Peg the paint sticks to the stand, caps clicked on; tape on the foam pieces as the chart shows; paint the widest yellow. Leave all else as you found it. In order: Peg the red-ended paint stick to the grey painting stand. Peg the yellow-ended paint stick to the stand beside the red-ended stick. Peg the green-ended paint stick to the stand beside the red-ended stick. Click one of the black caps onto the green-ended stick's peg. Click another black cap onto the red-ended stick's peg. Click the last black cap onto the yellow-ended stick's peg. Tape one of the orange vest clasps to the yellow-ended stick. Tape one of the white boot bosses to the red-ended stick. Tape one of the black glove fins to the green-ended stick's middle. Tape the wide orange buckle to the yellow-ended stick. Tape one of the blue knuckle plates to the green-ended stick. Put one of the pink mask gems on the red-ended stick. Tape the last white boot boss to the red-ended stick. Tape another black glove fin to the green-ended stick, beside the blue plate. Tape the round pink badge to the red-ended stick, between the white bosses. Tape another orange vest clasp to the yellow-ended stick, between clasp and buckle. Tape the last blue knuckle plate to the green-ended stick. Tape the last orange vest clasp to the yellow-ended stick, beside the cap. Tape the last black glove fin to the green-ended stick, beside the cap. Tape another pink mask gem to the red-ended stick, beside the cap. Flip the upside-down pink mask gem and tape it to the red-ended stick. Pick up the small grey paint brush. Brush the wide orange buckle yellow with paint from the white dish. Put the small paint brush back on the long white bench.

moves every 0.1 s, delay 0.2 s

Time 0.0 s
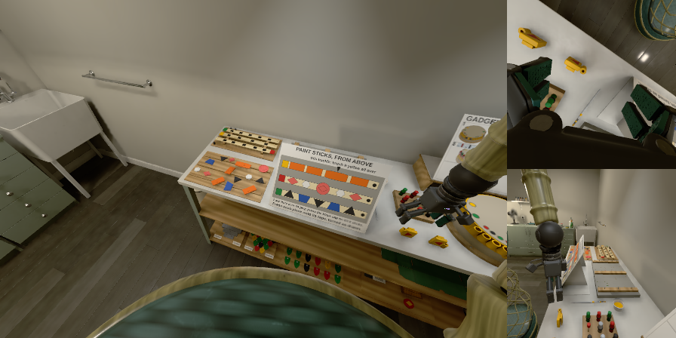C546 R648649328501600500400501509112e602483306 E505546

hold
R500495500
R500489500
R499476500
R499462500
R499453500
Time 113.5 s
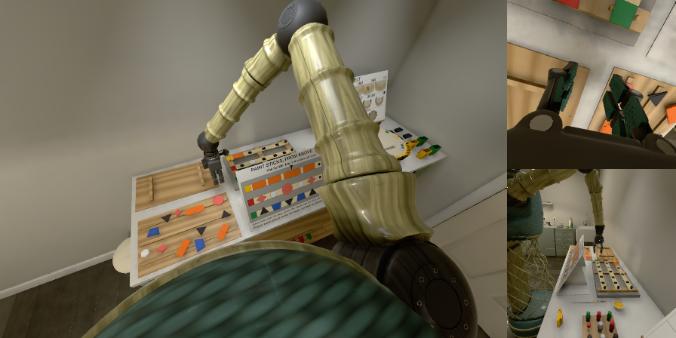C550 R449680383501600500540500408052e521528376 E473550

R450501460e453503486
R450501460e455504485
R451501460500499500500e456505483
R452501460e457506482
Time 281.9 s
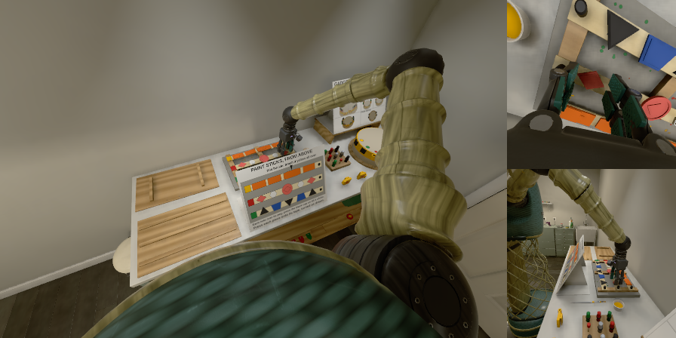C550 R546685443500600500414500448050e605551371 E473550

hold
hold
hold
R500502499e502505500
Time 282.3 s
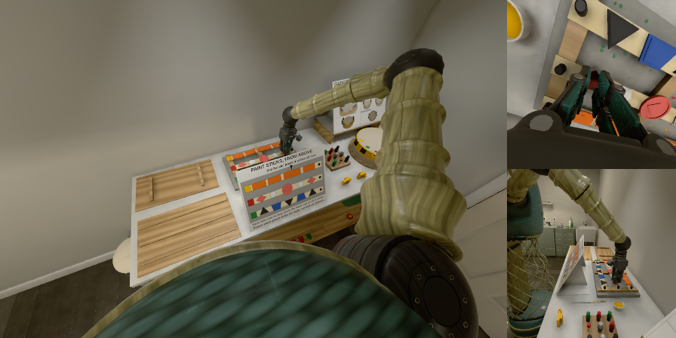C550 R546685443500600500414500448014e605551371 E473550

R500504499
R500505499
R499505500
hold
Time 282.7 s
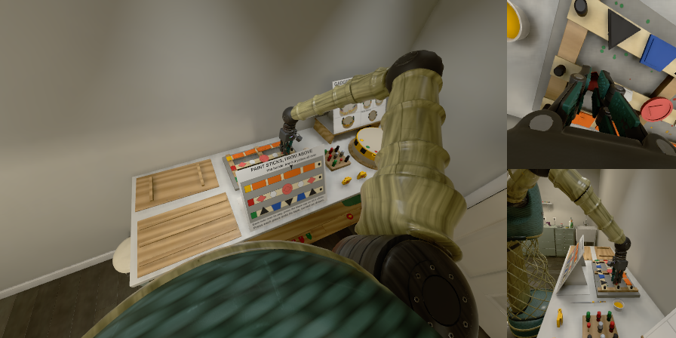C550 R546686443500600500414500448014e605552371 E473550

hold
R499496499
R497487498499501499500
R486480494494507497500
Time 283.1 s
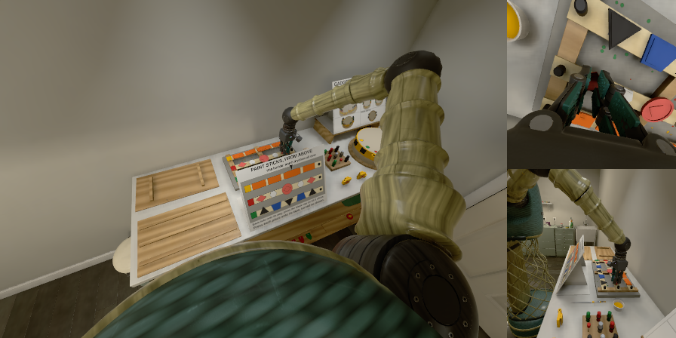C550 R546686443500600500414500448014e605552372 E473550

R472478488488515494534
R461485484482520492500e458499518
R455493481479523492500e453509520
R453498480477524494500e454518519
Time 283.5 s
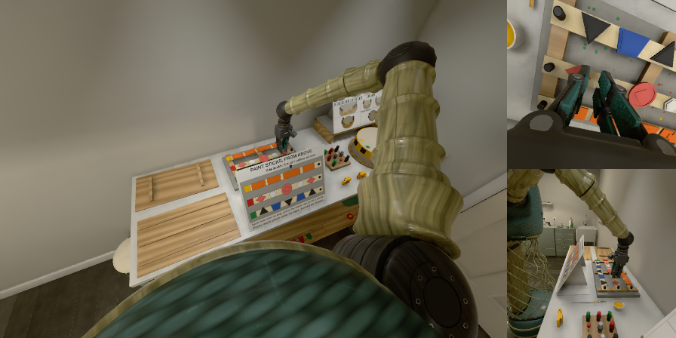C550 R536678438506599484406500465037e594548375 E473550

R454498480476524496500e459523516
R455498480476524499500e467527513
R454498480476525501500e475528509
R453498480476525503500e483533507
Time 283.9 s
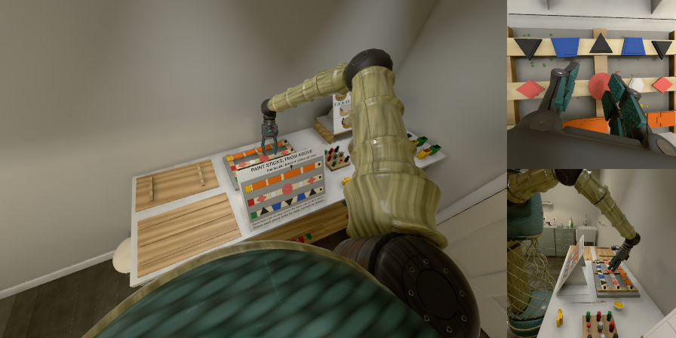C550 R517678430500587451400500500048e577557382 E473550

R452497481477525505500
R451498483478525507500
R452498485479523509500
R462499489484518508500
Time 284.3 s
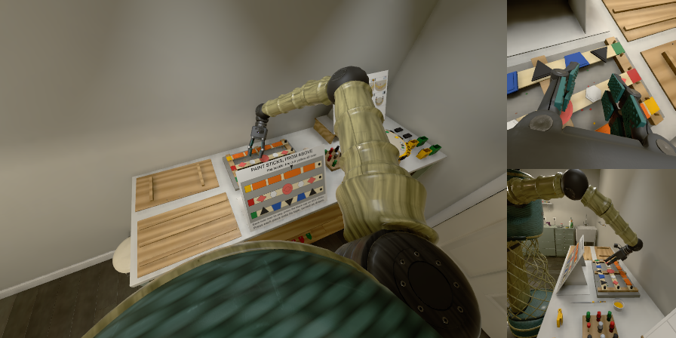C550 R499676423477569431405500532048e572566384 E473550

R474499493490513506500
R487499496495507504500
R496499498
hold
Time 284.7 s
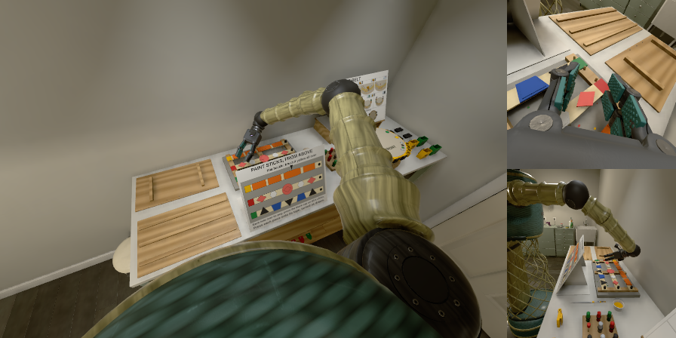C550 R484676419455551427415500553048e571576385 E473550

hold
hold
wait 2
R500500498
hold
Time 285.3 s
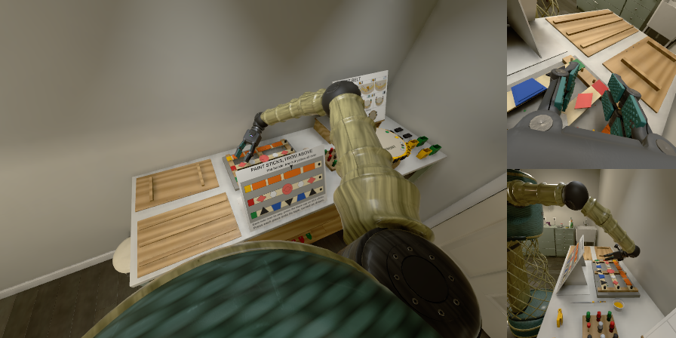C550 R484676419454550427415500553048e571576385 E473550

hold
hold
R499505500500501499497
R499510499e499508500
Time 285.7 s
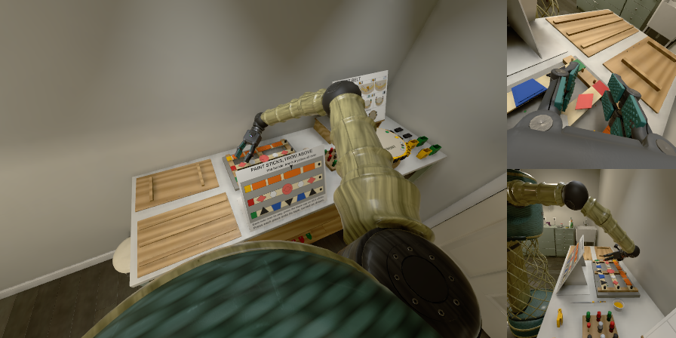C550 R485676419454550427415500553048e571576385 E473550

R500514499500501500500e500513500
R500514500
R500512500
R499508499
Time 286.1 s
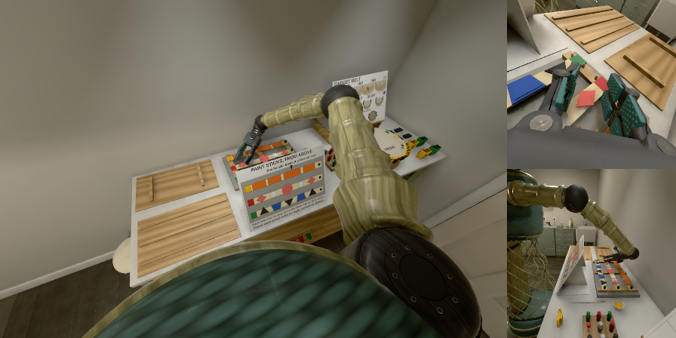C550 R485682419453550427416500554045e571580385 E473550

R499504499
R499501499
hold
R499500499500500500475
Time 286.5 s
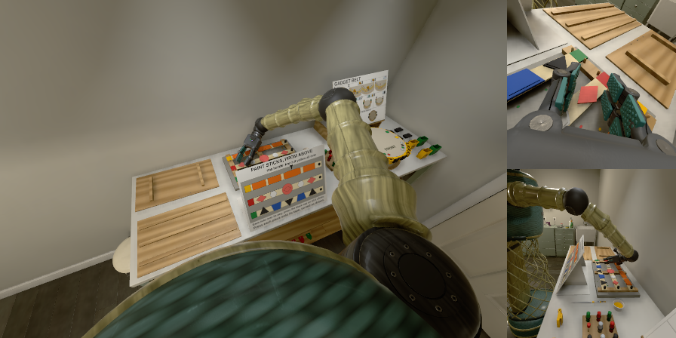C550 R485684419453550427416500554045e570582385 E473550

hold
hold
hold
hold
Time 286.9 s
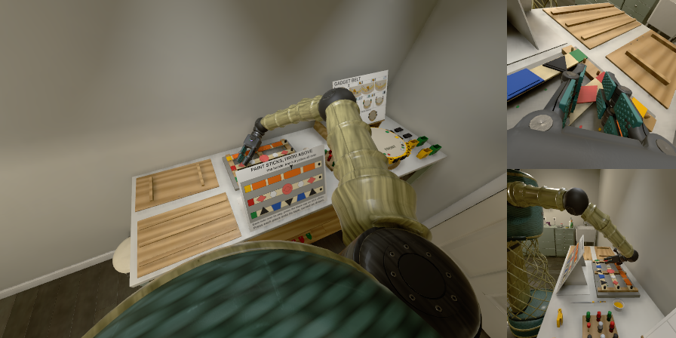C550 R484684419453550427416500554026e570582385 E473550

hold
hold
hold
R502499499
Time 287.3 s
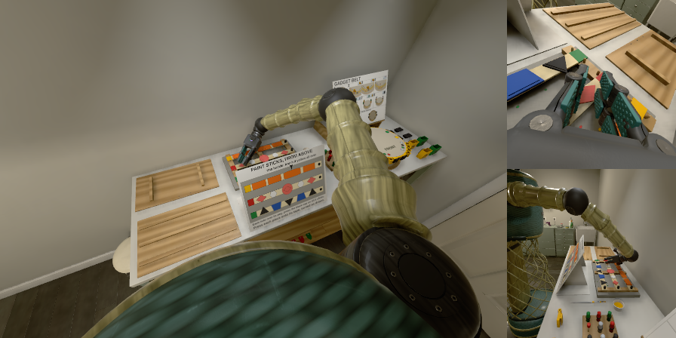C550 R484684419453550427416500554021e570582385 E473550

R504499497
R504499497
R504499497
R502496498
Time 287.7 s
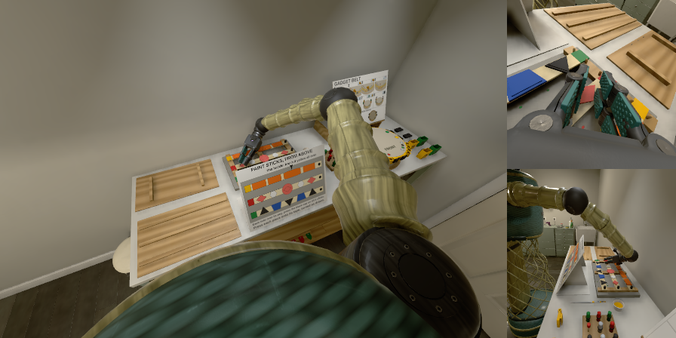C550 R485684418453550427416500554021e571582384 E473550

R501492499
R500489499
R500489499
R499490500
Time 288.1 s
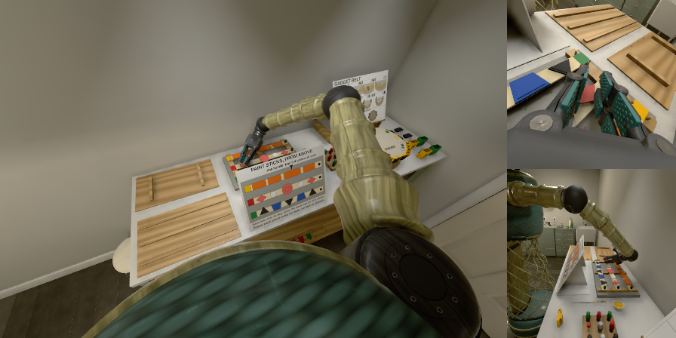C550 R486681417453550427416500554021e573579384 E473550

R499491500
hold
R499498499
hold
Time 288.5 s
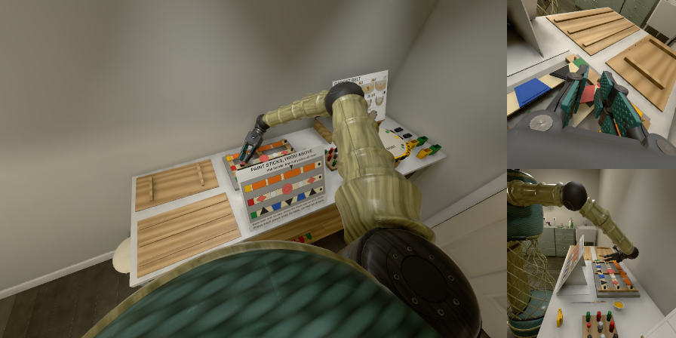C550 R486678418453550427416500554021e574577384 E473550

hold
R497493499501500499500
R492488497504499497500
R477492493513497492500
R463499489521495487500e476460503
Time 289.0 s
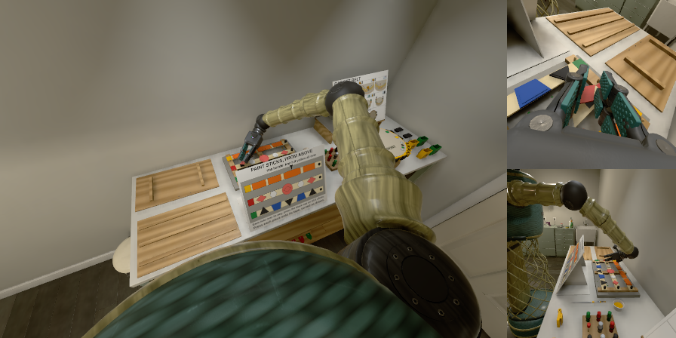C550 R485676417453551428416500554021e574573384 E473550

R455502486526494485500e464454503
R454504486527494485500e454450500
R455504487527494486500
R455503488528494486500e434449492
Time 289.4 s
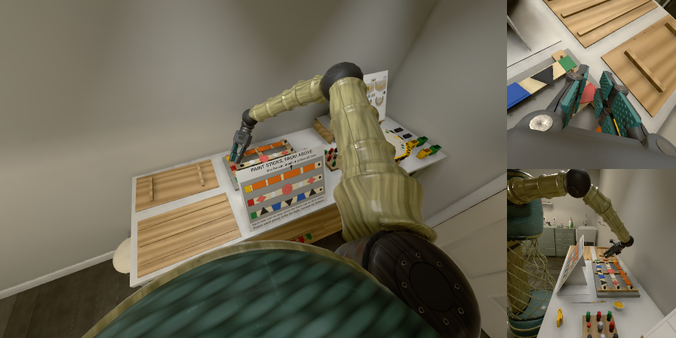C550 R470677413470578445412500548021e560556385 E473550

R456503488529494486500e434459489
R455502487529494487500e432467486
R455503486529494488500e425471481
R455503487529494489500e419475475
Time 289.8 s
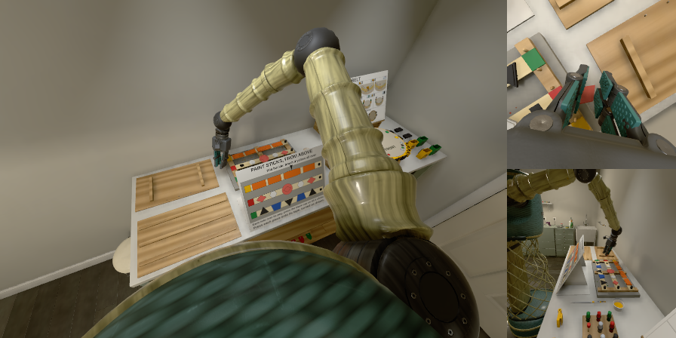C550 R452678408492598480408500540021e532538381 E473550

R454503487529494489500e417483470
R454502487529494490500e420493468
R454503487530494491500e430506471
R455503488531494491500e439521476
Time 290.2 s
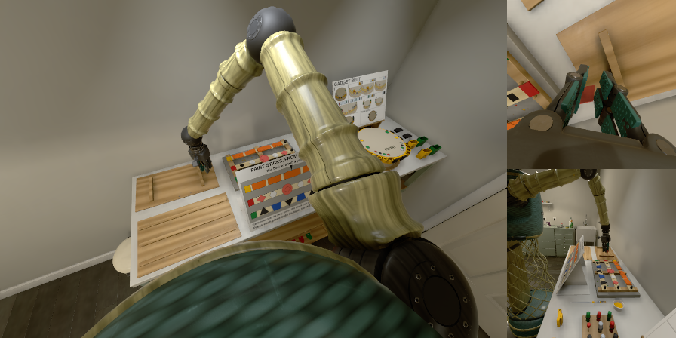C550 R433680402507597521405500532021e499531370 E473550

R455504488531494492500e447532480
R455505488530494493500e454543484
R464511489525496495500e463546487
R476519493518497497500e467542486
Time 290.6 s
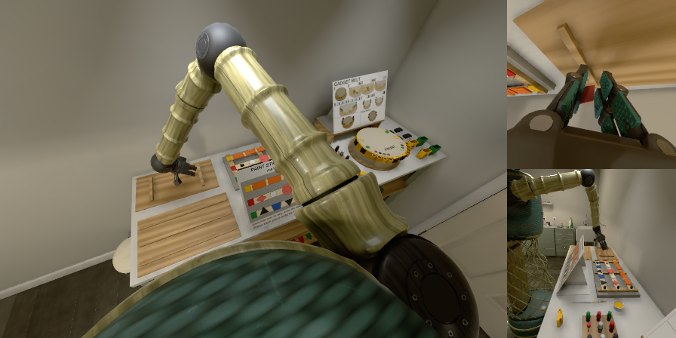C550 R413681397514578561403500522021e476543362 E473550

R488524497510498498500e477532489
R496523499e486525494
R500519499502500500500e494518498
R501512500501500500535
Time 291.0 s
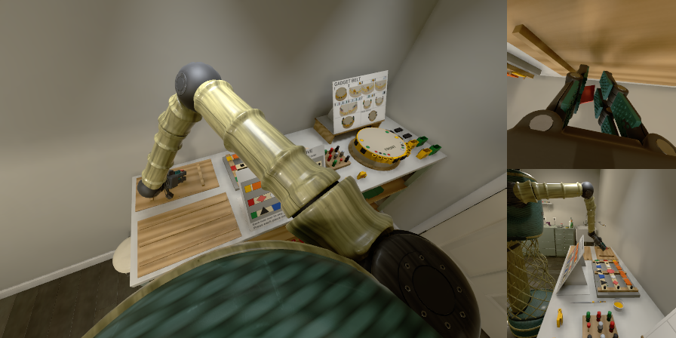C550 R404689395515563577402500519021e466557358 E473550

R501506500
hold
hold
hold
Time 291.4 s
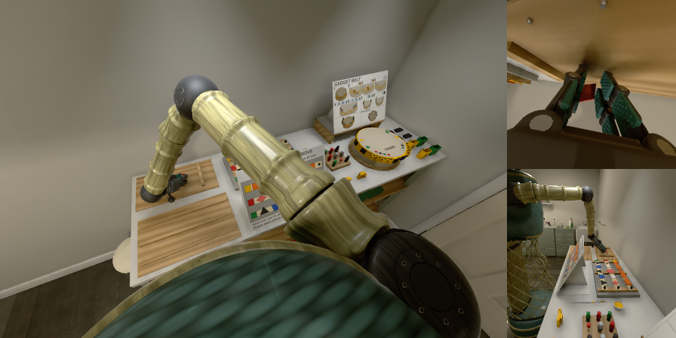C550 R404694395515562577402500519044e465561357 E473550

hold
hold
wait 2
R500494501
R500488501497500501500
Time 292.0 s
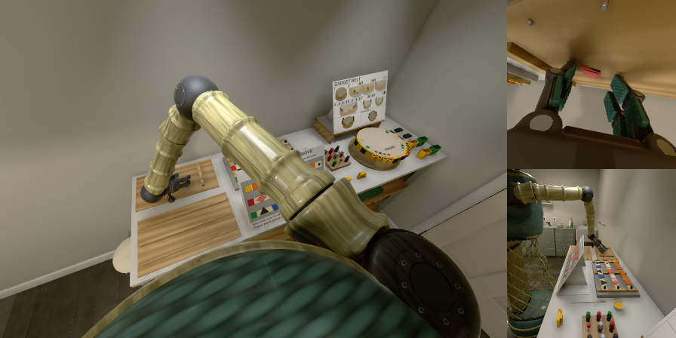C550 R404694395515562577402500518056e465560357 E473550

R501485503491500502500
R502485506485501503490
R502487509478500504500
R502489510473500505500e552493532
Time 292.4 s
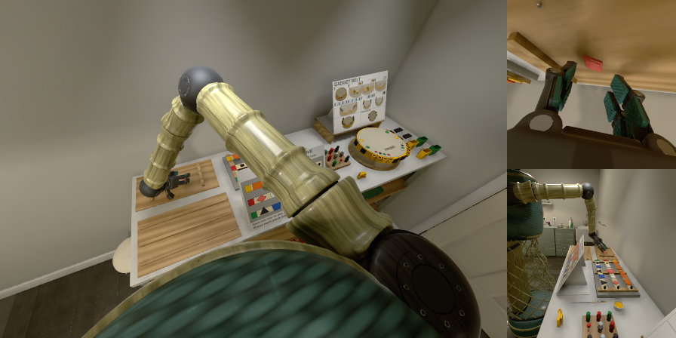C550 R405688396513571569402500519056e472554362 E473550

R502491511470500506500e557504534
R502493511470500506500e556514531
R502493511470500506500e552523527
R502494509471500506500e546529522
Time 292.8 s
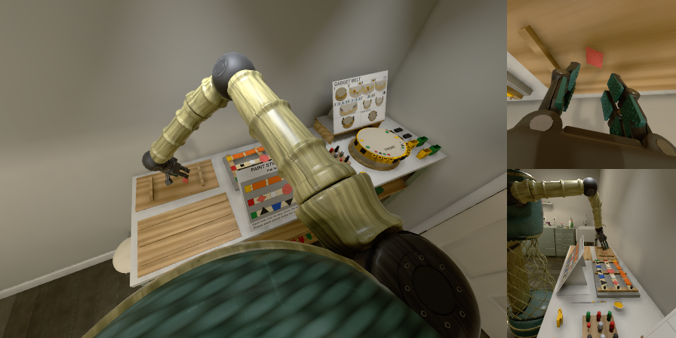C550 R405685400507593535402501519046e494554374 E473550

R502495508477500505500e534526515
R502497505484500504500e523520509
R500498502491500502500e512512504
R500499501497500501500
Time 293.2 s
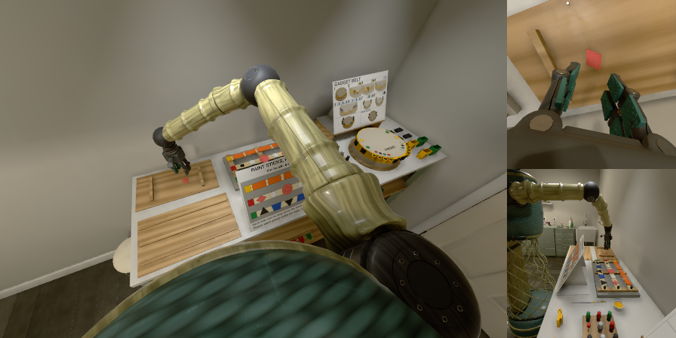C550 R406682403501600503402500519046e508565381 E473550

hold
hold
hold
hold
hold
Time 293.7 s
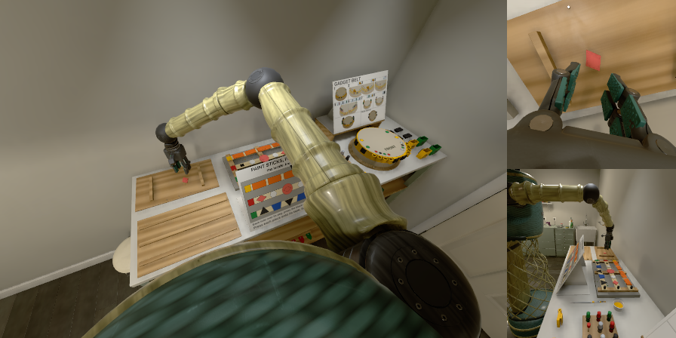C550 R406681403500600500402500519046e509565381 E473550

R500501500
hold
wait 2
R499505496500497500496
R499511493500493500500
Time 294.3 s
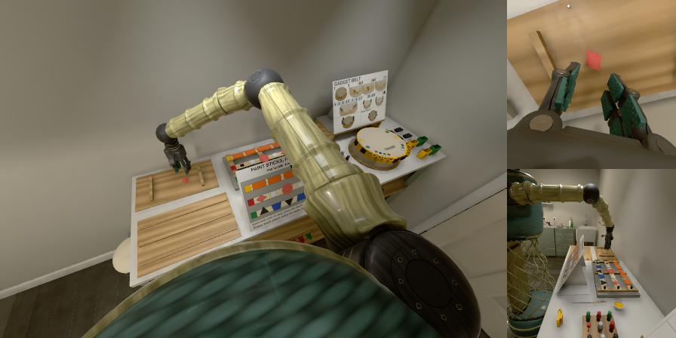C550 R406682403500600500402500519046e509566381 E473550

R499521489500488500500
R499526487500485500500
R499524489500488500500e497518500
R500518494500494500500
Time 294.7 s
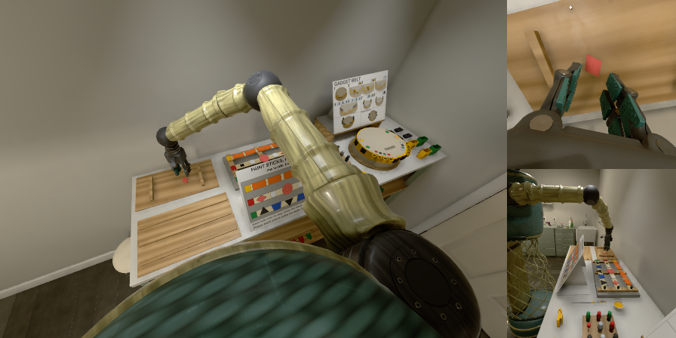C550 R406687401500600500400500509042e508568381 E473550

R501515498500498500500
R500512499
R500506500
R500503500500500500490
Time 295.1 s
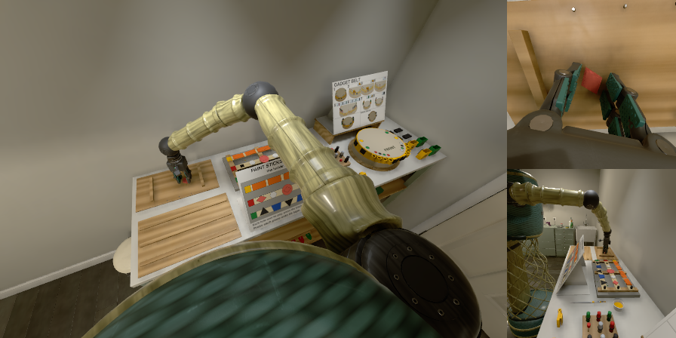C550 R405697398500600500400500497042e506576380 E473550

R500503500500500500490
R500503500500500500490
R501504500500500500490
hold
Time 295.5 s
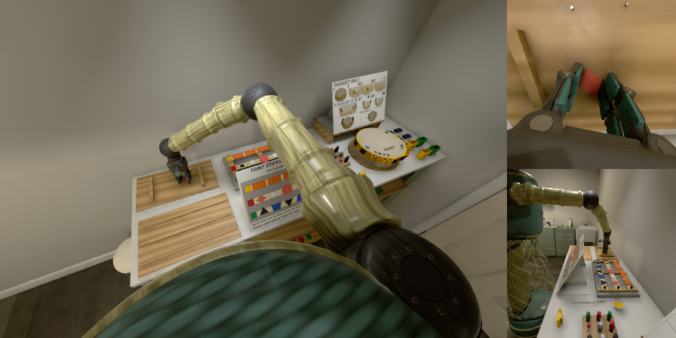C550 R405697398500600500400500497032e506576381 E473550

hold
R500504499499500499492
hold
hold
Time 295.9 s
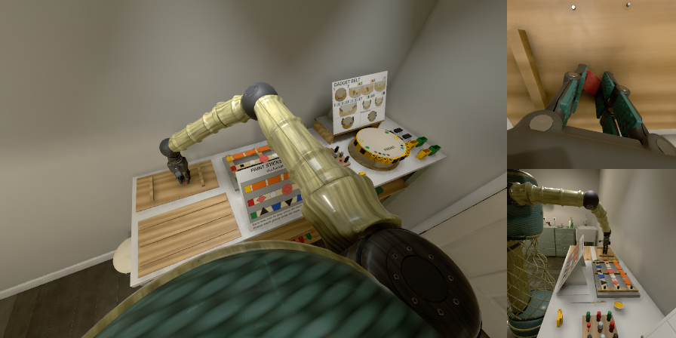C550 R405697398500600500400500497024e505576381 E473550

R500503500500500500490
hold
R500498500499500500505
R500492500
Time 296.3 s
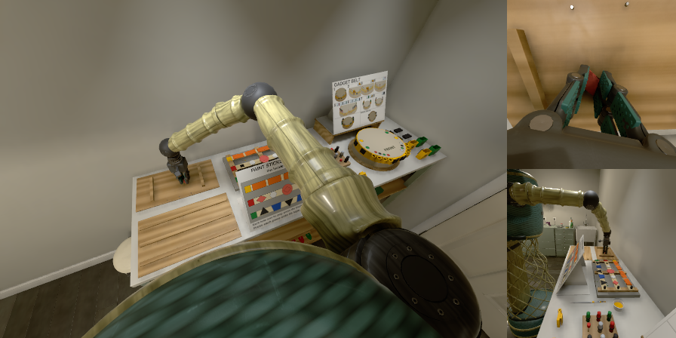C550 R405697398500600501400500497016e505575381 E473550

R500487500500500500505
R500487499
R500492499e502498501
hold
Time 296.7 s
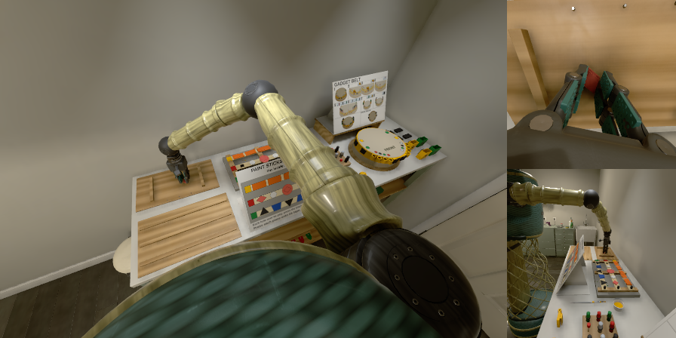C550 R405694398500600500400500497021e506572381 E473550

hold
hold
hold
hold
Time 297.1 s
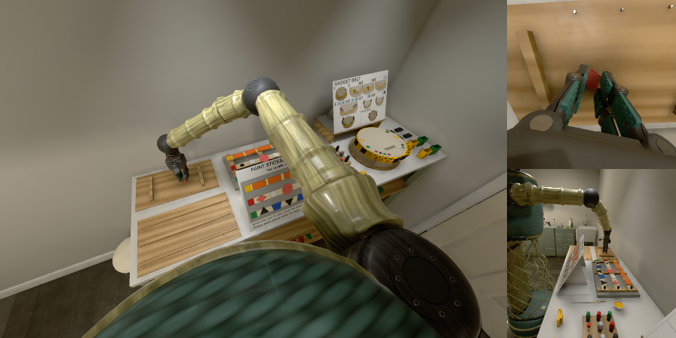C550 R405692398500600500400500497021e507571381 E473550

R500500500500500500521
hold
hold
hold
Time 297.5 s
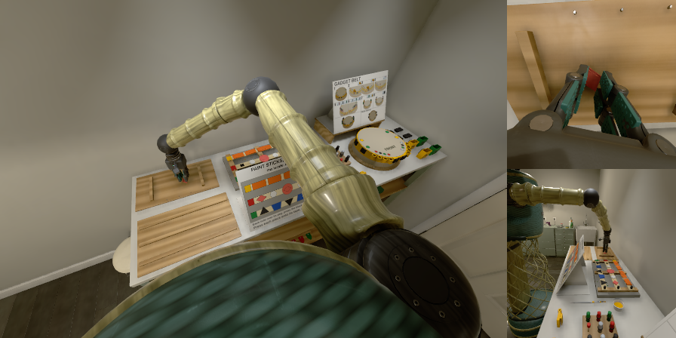C550 R405692398500600500400500497035e507572381 E473550

hold
R500503500
R500507500
R500510499500499500500
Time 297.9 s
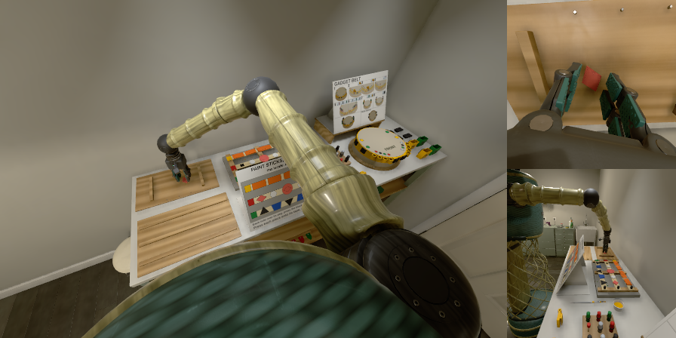C550 R405692398500600500400500497042e507572381 E473550

R500510499
R500507500
R500503500
hold
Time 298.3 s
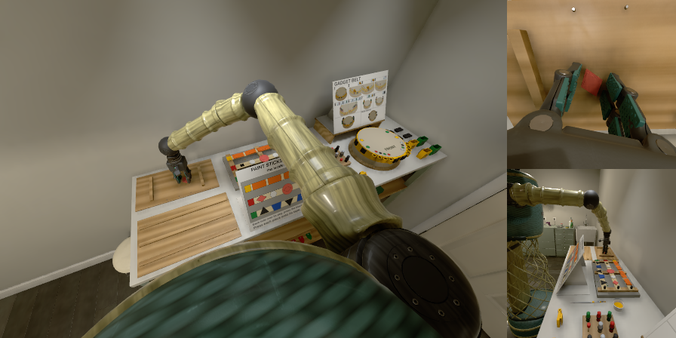C550 R405696398500600500400500496042e506574380 E473550

R500500499500500500479
hold
hold
hold
